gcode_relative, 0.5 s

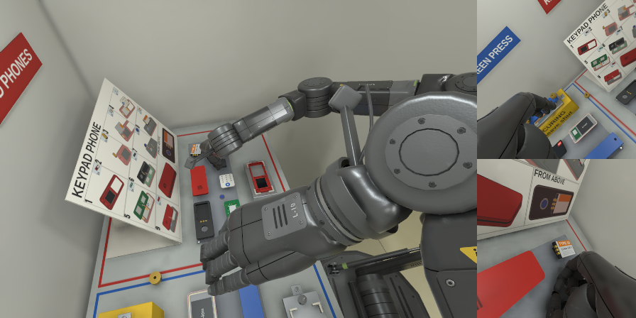R 602 -342 849, -11 -6 -99, 54 -84 0, 0, tips 18 35 106, 19 54 108, 6 43 71, -10 40 63, -21 40 57. L 501 79 1157, 0 0 -100, -100 0 0, 96, tips 15 12 123, 21 -106 124, 4 -106 125, -13 -107 122, -28 -104 102. Base. Camera 526 195 1470, -1 -67 -74, -100 4 -3

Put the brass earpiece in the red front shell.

T1 G91 G1 X-0.8 Y0.7 Z17.6 A0.0 B0.0 C-0.2 S0.0
T1 M100 (thumb) -0.9 -1.0 0.4
T1 M100 (middle) 0.1 0.1 -3.4
T1 M100 (ring) 0.1 0.4 -2.4
T1 M100 (little) -0.4 0.1 -1.4
